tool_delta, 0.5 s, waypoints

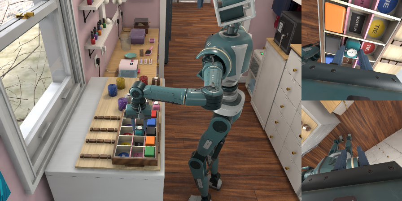R 313 418 1685, -1 100 0, 47 0 88, 30. L -54 773 909, 0 100 0, -100 0 5, 40. Base. Camera 843, 0 56 83, 100 0 0

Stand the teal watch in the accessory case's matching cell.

R499501500 L500500506500500500515 B500500500
